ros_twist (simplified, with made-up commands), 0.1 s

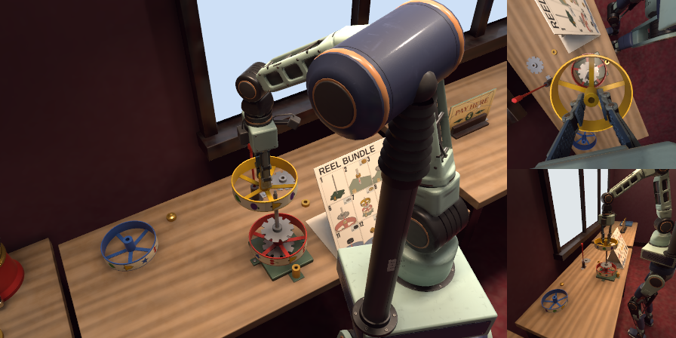R 315 302 331, 0 0 -100, -99 -14 0, 29. Base. Camera -551 375 1166, 73 -4 -68, -13 -99 -7

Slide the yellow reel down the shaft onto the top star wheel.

twist: {linear: {x: 0.017, y: -0.077, z: -0.038}, angular: {x: 0.01, y: -0.06, z: 0.36}}
gripper: {position: 0.000}
cmd_vel: {linear: {x: 0.000, y: 0.000}, angular: {z: 0.00}}
